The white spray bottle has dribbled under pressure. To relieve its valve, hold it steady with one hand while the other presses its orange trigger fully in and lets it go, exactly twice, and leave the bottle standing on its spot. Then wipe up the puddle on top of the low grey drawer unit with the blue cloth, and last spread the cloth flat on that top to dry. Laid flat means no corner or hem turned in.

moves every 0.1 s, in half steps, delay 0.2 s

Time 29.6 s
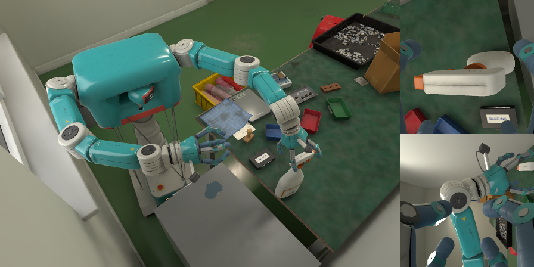C551 R507647362598498522486570570044t500471623i528500623m500529623r472500623e389659378 L574682378540591485459504409112t500563623i563500623m500438623r438500623e534653453

L489474505
hold
hold
L500496503
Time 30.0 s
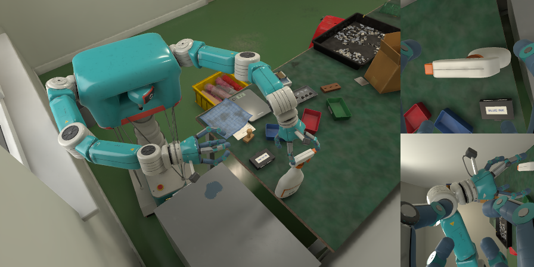C551 R507647362598498522486570570044t500471623i528500623m500529623r472500623e389659378 L571677379540591486459504409112t500563623i563500623m500438623r438500623e534650454

hold
Lr499500500
L498498501t500501500i506500499m500498500r494500499
Lt500504500i515500496m500495500r483500496
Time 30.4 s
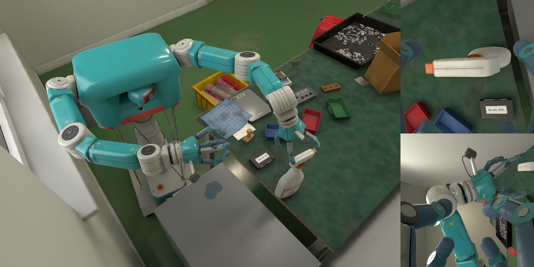C551 R507647362598498522486570570044t500471623i528500623m500529623r472500623e389659378 L571677379540591486459504409112t500563623i563500623m500438623r437500623e534650454

Lt500507500i526500490m500492500r477500492
Lt500508500i525500488m500492500r474500487
Lr481500489
hold
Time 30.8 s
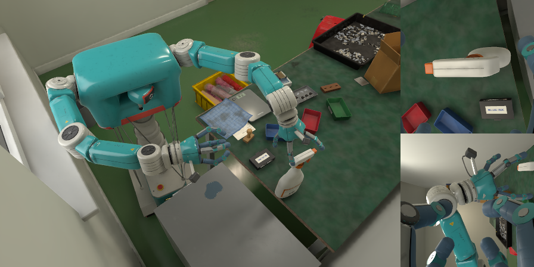C551 R507647362598498522486570570044t500471623i528500623m500529623r472500623e389659378 L571677379540591486459504409126t500570623i586500616m500429623r415500616e534650454

Li504500498
Li503500498r499500499
L498496504t500496500i503500498m500504500
L491500511498498501500t500488500m500512500
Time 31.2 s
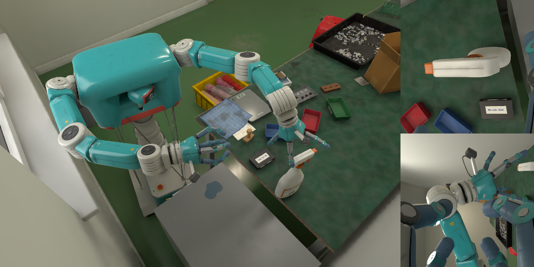C551 R507647362598498522486570570044t500471623i528500623m500529623r472500623e389659378 L571677379540591486459504409126t500573623i595500610m500427623r404500609e534650454

L482504523498496504500t500488500
R500496503 L469510542495496506500t500490499m500510499
L456516559493494507500t500493499m500510499
L445522574493492510500t500495500m500511500
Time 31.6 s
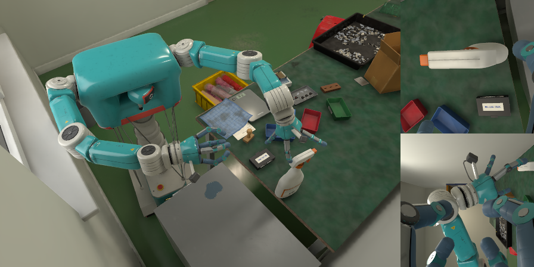C551 R507647361598498522486570570044t500471623i528500623m500529623r472500623e389659378 L567679384538591484461501408107t500560623i597500608m500440624r406500610e540652461

L435524581492490513500t500495500m500512500
L431524586490490514500t500494500m500512500
L431526586492490513500t500493500m500511500
L433530585495490513500t500492500m500505500
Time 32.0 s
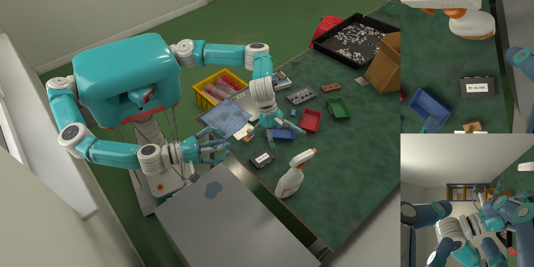C551 R507647362598498522486570570044t500471623i528500623m500529623r472500623e389659378 L554685401532593481467492406086t500553623i597500608m500453623r406500610e549656480

L435534581497488517500t500492500m500504500
L438540579501486519500t500492500
L439548576507484520500t500499500m500507499
L442554573512482521500t500490498i498500502m500520495r501500500
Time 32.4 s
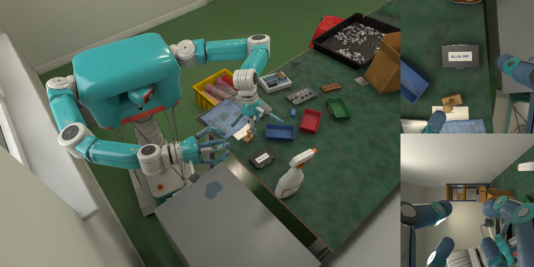C551 R507647362598498522486570570044t500471623i528500623m500529623r472500623e389659378 L540693418524595481477486404070t500543623i597500608m500459623r406500610e552657495

L443558572515482521500t500496500i499500500m500505500r498500498
L445560571515482521500t500499500m500494501r497500497
L447560570513482522500i501500499r497500497
L453562568512484521500i503500497r497500497
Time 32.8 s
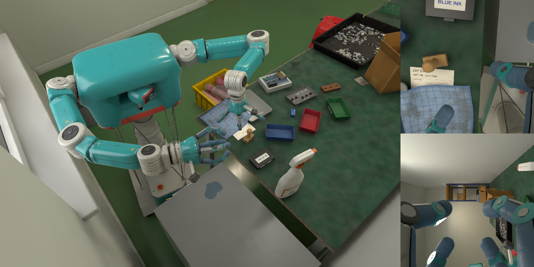C551 R507647362598498522486570570044t500471623i528500623m500529623r472500623e389659378 L527707434511599493492493401057t500538623i594500611m500468622r407500611e553658504

L459564563512488516500i503500497
L470568554508492511500i503500497
L481572546505496507500i502500498
L492576540502500503500i502500498
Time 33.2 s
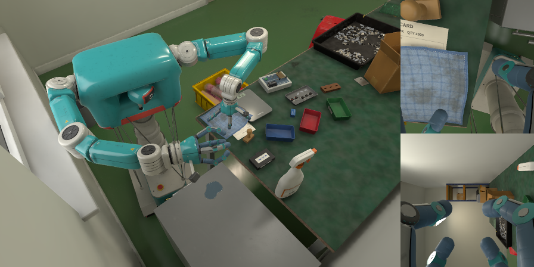C551 R507647362598498522486570570044t500471623i528500623m500529623r472500623e389659379 L518724449499600502503502400066t500540623i593500611m500461623r407500612e552661511

L497578537
L498570531498504501500i502500498
L499558526i502500498
L500540520i502500498
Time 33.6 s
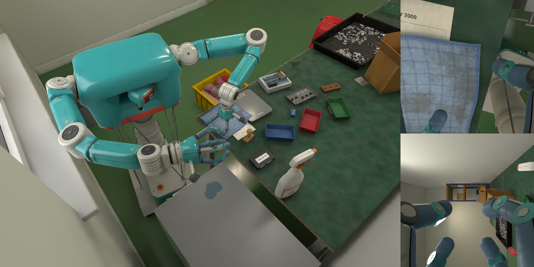C551 R507647362598499522486570570044t500471623i528500623m500529623r472500623e389659379 L517739456497600502501502400066t500540623i592500612m500461623r407500612e552665516

L499524513i502500498
L499510506i502500498
L500502503
hold
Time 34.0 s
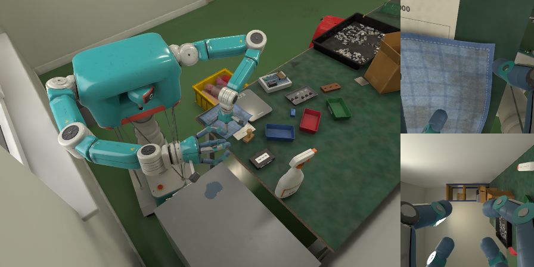C551 R507647362598498522486570570044t500471623i528500623m500529623r472500623e389659379 L518746458497600502501502400066t500540623i591500613m500461623r407500612e552668517

hold
L501502502
L503510500499502498500e501500494
L503518500498502497500
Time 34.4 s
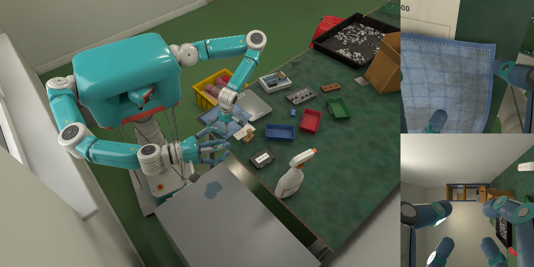C551 R507647362598498522486570570044t500471623i528500623m500529623r472500623e389659379 L518747459498600502501502400066t500540623i590500614m500461623r407500612e552668517

L503522500498502497500
L502522503496502498500
L504514502
hold
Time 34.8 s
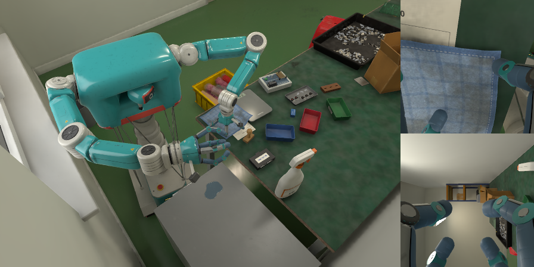C551 R507647362598499522486570570044t500471623i528500623m500529623r472500623e389659379 L519752459500600500499500400066t500540623i590500614m500461623r407500612e552670516

hold
L498498501
hold
hold
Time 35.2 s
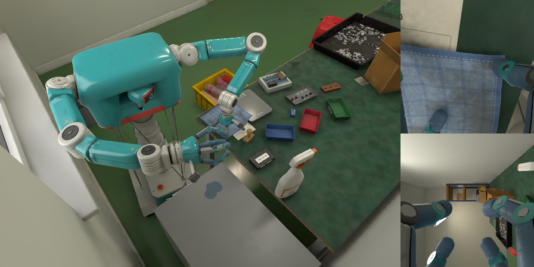C551 R507647362598498522486570570044t500471623i528500623m500529623r472500623e389659379 L519753459500600500499500400066t500540623i590500614m500461623r407500612e552670517

L500500500
L500502500
L498504501
L498504501
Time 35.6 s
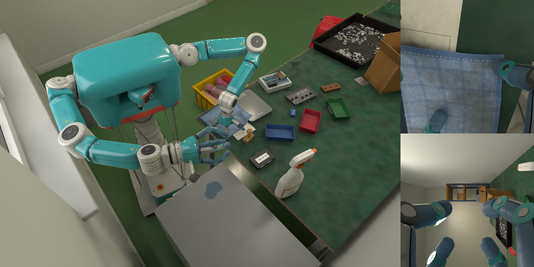C551 R507647362598498522486570570044t500471623i528500623m500529623r472500623e389659379 L519753459500600500499500400066t500540623i590500614m500461623r407500612e552671516

L498504501
L498506501
hold
Lm500500501
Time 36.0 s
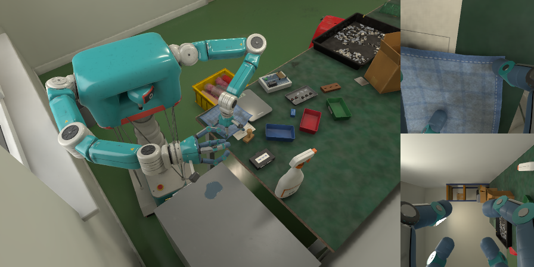C551 R507647362598498522486570570044t500471623i528500623m500529623r472500623e389659379 L519754458500600500499500400066t500540623i590500614m500460622r407500612e552672516

Lt500500501
L500504503
hold
Lm500500502
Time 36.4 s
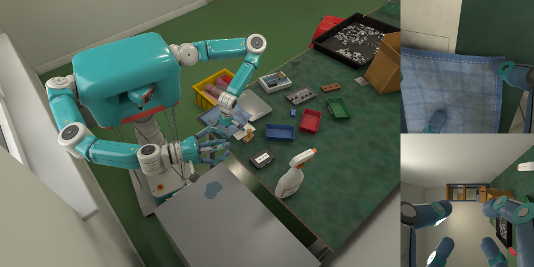C551 R507647362598498522486570570044t500471623i528500623m500529623r472500623e389659379 L519754458500600500499500400066t500540623i590500614m500460622r407500612e552672516

Lt500496500i506500495m500504501
Lt500495500m500505501
L498504501m500505500
Lt500494500
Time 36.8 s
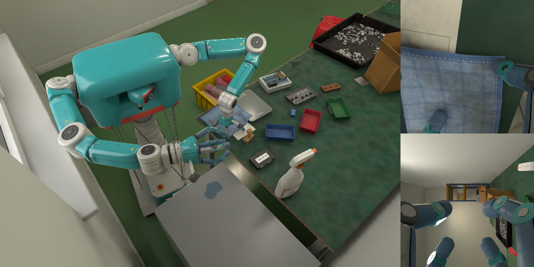C551 R507647362598498522486570570044t500471623i528500623m500529623r472500623e389659379 L519754459500600500499500400065t500539623i593500611m500461623r407500612e552671516

Lt500494500i502500498
L500504503t500499500m500501500
L500504503500500500500t500495499m500507499r497500497
Lt500491498i498500502m500513498r499500500
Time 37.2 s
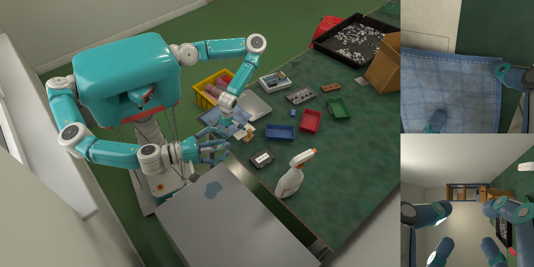C551 R507647362598498522486570570044t500471623i528500623m500529623r472500623e389659379 L519754458500600499499499400063t500537624i595500610m500460623r407500612e552671516

L500502503t500490497i495500504m500514497r503500502
Lt500491498i494500505m500513498r505500504
Lt500492498i494500505m500509498r505500504
Lt500493499i495500504m500507499r506500504
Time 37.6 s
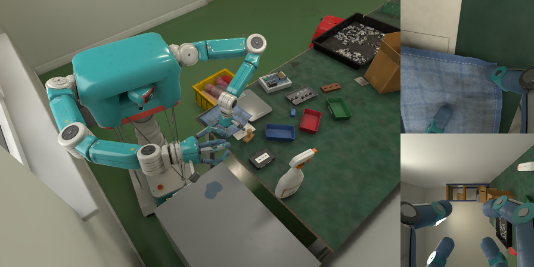C551 R507647362598498522486570570044t500471623i528500623m500529623r472500623e389659379 L519754459500600500499500400043t500529622i591500613m500473621r410500614e552672516

Lt500494499m500506499r504500503
Lt500495499i497500502m500505499r503500502
Lt500502502i510500492m500497503r489500491
Lt500501503m500498504r489500491
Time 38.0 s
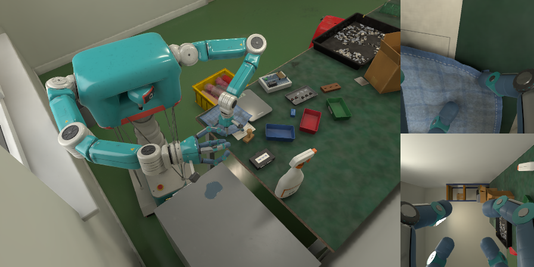C551 R507647362598498522486570570044t500471623i528500623m500529623r472500623e389659379 L519754459500600500499500400028t500522620i586500617m500480620r415500617e552672516

Lt500500503m500499503
L498500501t500499502m500501502
Lt500497501m500503501
L498504501t500496500m500504500
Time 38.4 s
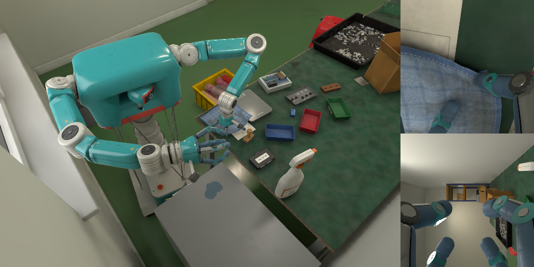C551 R507647362598498522486570570044t500471623i528500623m500529623r472500623e389659379 L519754459500600499499500400028t500520623i596500609m500479623r404500609e552671516

Lt500495500m500505500
Lt500496498m500506498
Lt500487493i498500502m500520490r503500503
Lt500478487i496500504m500532480r505500504
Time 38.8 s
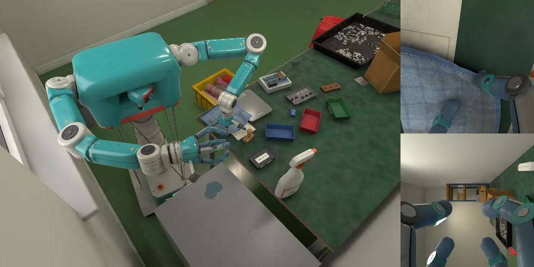C551 R507647362598498522486570570044t500471623i528500623m500529623r472500623e389659379 L519754459500600500499500400023t500517623i596500608m500481623r404500608e552671516

L500502500t500476484i493500506m500534474r505500504
Lt500485489i494500505m500521483r505500504
Lt500485490i494500504m500519485r505500504
Lt500506506i505500495m500491509r495500496
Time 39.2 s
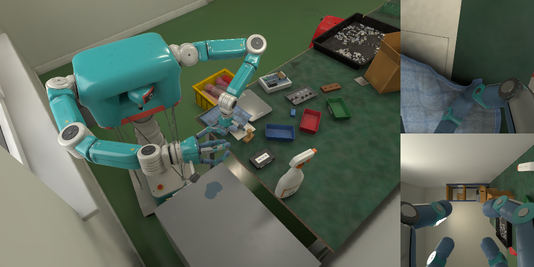C551 R507647362598498522486570570044t500471623i528500623m500529623r472500623e389659379 L519755459500600500499500400000t500506617i591500613m500498614r409500613e552672516

Lt500504506i507500494
Lt500500504m500493507
Lt500496503m500500503
Lt500495502m500501502
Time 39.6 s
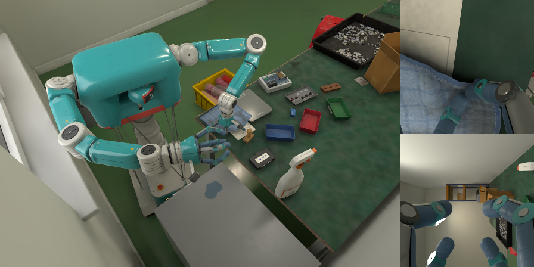C551 R507647362598498522486570570044t500471623i528500623m500529623r472500623e389659379 L519754459500600499499499400000t500506621i595500610m500493621r405500610e552672516

Lt500496501m500503501
Lt500500501m500505501
Lt500501500m500507502
Lt500491495i499500501m500513493
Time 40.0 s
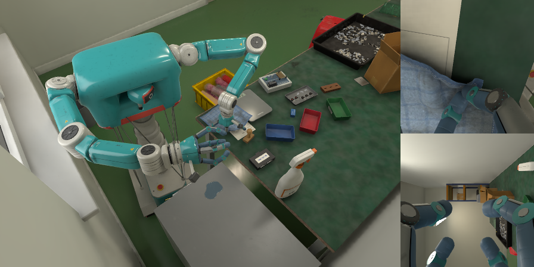C551 R507647362598498522486570570044t500471623i528500623m500529623r472500623e389659379 L519754458500600499499499400000t500503624i596500609m500494624r404500609e552671516

Lt500478486i495500504m500526478r503500502
Lt500468475m500535460r505500504
Lt500469475i495500504r505500504
Li495500504r505500504
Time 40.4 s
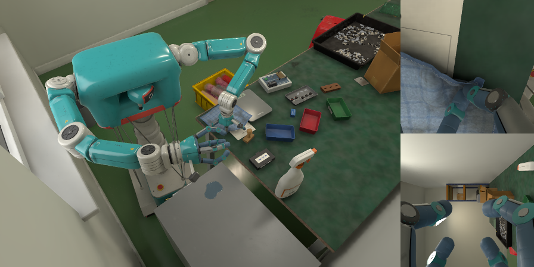C551 R507647362598498522486570570044t500471623i528500623m500529623r472500623e389659379 L519754459500600500499500400000t500502624i592500612m500495624r407500611e552671516

Lt500472476i495500504r505500504
L500504500i494500504r506500504
L500496500i494500504r506500504
L500484497501500502500i494500503r506500504
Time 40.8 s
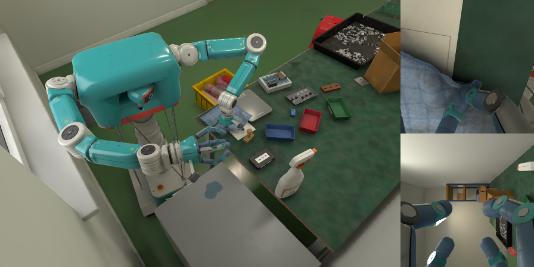C551 R507647362598498522486570570044t500471623i528500623m500529623r472500623e389659379 L519754459500600500499500400000t500501623i587500616m500495624r413500616e552671516

L501470494502500503500i495500503m500537462r506500503
L503464493i495500502r505500503
L503468498503500500500i495500502
L502476499i496500502r504500502
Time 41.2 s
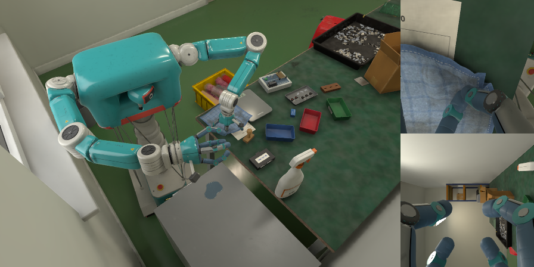C551 R507647362598498522486570570044t500471623i528500623m500529623r472500623e389659379 L519749458498600501499501400000t500501623i580500620m500494624r420500620e552668516

Lt500490492m500520487r501500500
L500496500i503500499r498500499
Lt500489492i499500500m500521486r501500500
Lt500486489i495500502m500523482r505500502
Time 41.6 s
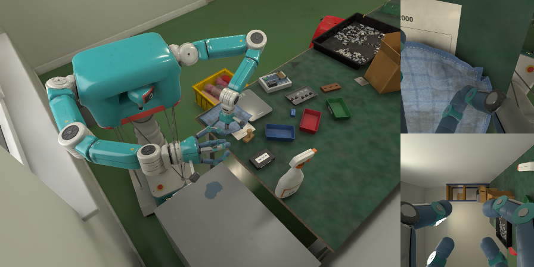C551 R507647362598498522486570570044t500471623i528500623m500529623r472500623e389659379 L519746457498600502499502400000t500502623i578500621m500494624r422500621e552667516

Lt500491493i494500503m500517488r506500503
Lt500497497i494500502m500509494r506500502
L501500502500498500500t500500498i501500500m500505496r499500500
L504502499500494500500t500510500i512500494m500493499r488500494
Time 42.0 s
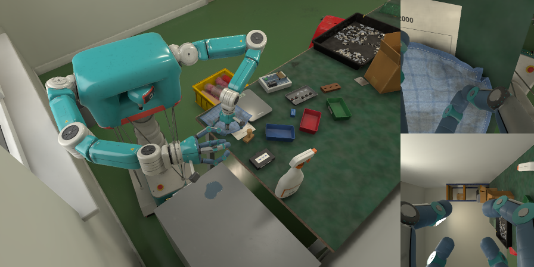C551 R507647362598498522486570570044t500471623i528500623m500529623r472500623e389659379 L519746457498600502499502400000t500503622i573500623m500495623r426500623e552667516

L507504500500490500500t500519501i515500493m500483501r480500489
L509506499499486498500t500519501i519500487m500481501
L513506498499484498500i514500490m500486501r490500493
L512506496499484498500t500504500r493500494
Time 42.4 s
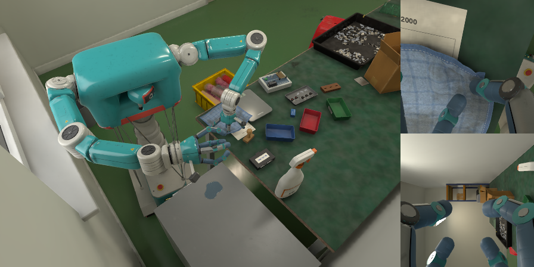C551 R507647362598498522486570570044t500471623i528500623m500529623r472500623e389659379 L521748457499600501508502400028t500522623i590500614m500480623r409500613e552668516

L510508497499486498500i506500495m500498500
L509512499499490498500t500499500i503500497
L506518501499494498500m500501500r497500497
L501524502t500499500
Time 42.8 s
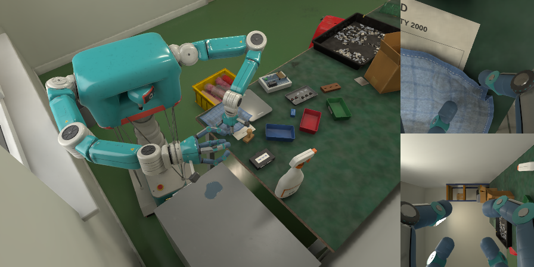C551 R507647362598498522486570570044t500471623i528500623m500529623r472500623e389659379 L524750456500600501517501401034t500524623i596500609m500476623r406500611e552669516

L498522501
L498516501
L498508501r498500498
Lt500495498i499500501m500509497r499500499
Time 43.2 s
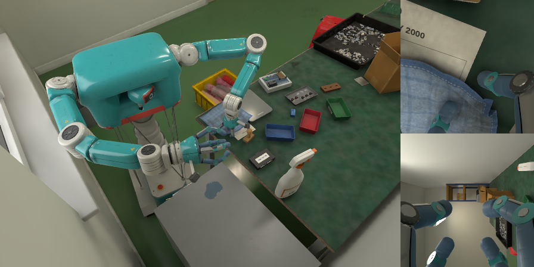C551 R507647362598498522486570570044t500471623i528500623m500529623r472500623e389659379 L524754456500600500518500402033t500523623i596500608m500477623r406500610e552672516

Lt500488495i496500504m500518492r501500501
Lt500482491i495500504m500527486r503500502
Lt500485492i495500504m500523487r505500504
Lt500510505i503500497m500487507r496500496
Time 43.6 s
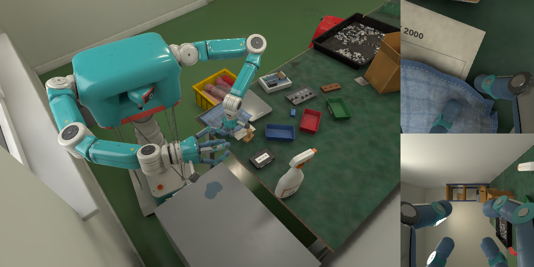C551 R507647362598498522486570570044t500471623i528500623m500529623r472500623e389659379 L524755456500600500518500402007t500512618i594500611m500491616r408500612e552672516

Lt500516508i505500496m500479510
L500498500t500517508m500478510r496500497
Lt500516506m500485505r498500498
Lt500514505m500487505r497500497
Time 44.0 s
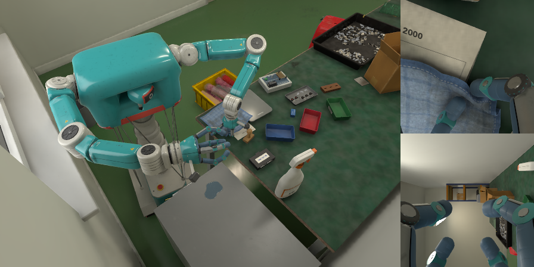C551 R507647362598498522486570570044t500471623i528500623m500529623r472500623e389659379 L524754456500600500518500402018t500516620i596500608m500485620r407500612e552672516

Lt500514504m500488504
Lt500514505m500487505r498500498
Lt500515505
L501502502m500486505
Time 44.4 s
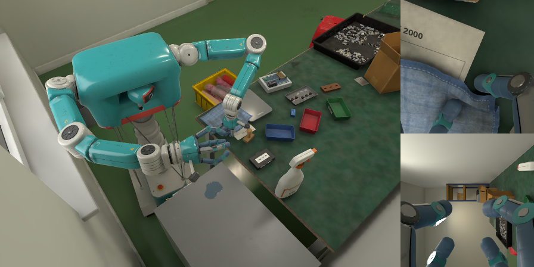C551 R507647362598498522486570570044t500471623i528500623m500529623r472500623e389659379 L524754456500600500518500402024t500519621i597500608m500482621r405500609e552672516

L501494502t500514504m500486504
L496488505500502500500t500512503m500487503
L488484511500508500500
L478486518500514500500t500494499m500502499
